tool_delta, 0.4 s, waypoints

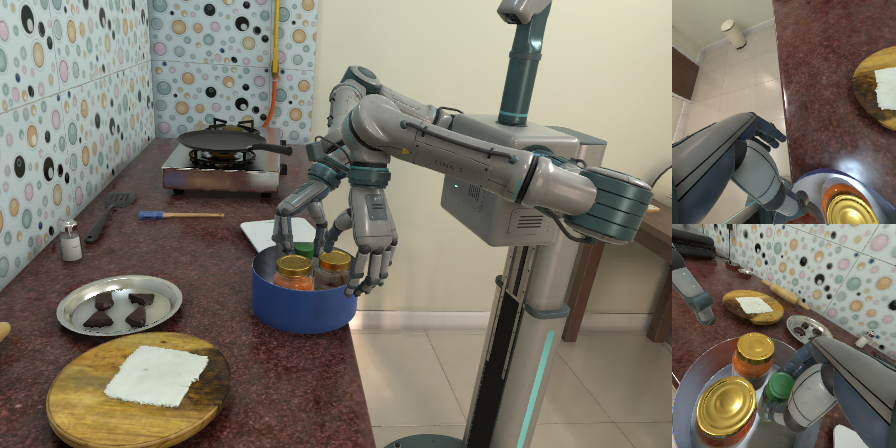R -34 405 854, 13 95 -29, -92 1 -40, 32, tips 15 20 122, 21 67 123, 4 66 123, -12 59 119, -27 61 108. L 35 359 712, -33 90 29, -44 -42 79, 74, tips 15 -3 122, 21 -92 122, 4 -92 123, -13 -92 119, -28 -93 103. Camera 501, 3 37 93, 100 -7 0

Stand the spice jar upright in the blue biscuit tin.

R500500501500500500513t500491500i499511500m500511500r500511500l501512500 L500500500500500500501t500500500i500499500m500499500r500500500l500500500
